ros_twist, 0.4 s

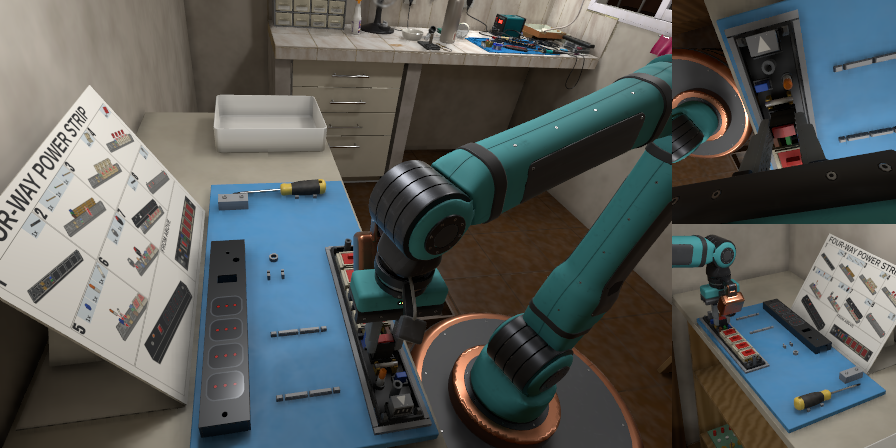R 466 159 55, 0 0 -100, 99 12 0, 27. Camera 601 490 514, -12 -78 -61, -99 9 9

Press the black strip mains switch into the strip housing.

twist: {linear: {x: 0.000, y: 0.000, z: -0.021}, angular: {x: 0.00, y: 0.00, z: 0.00}}
gripper: {position: 0.014}
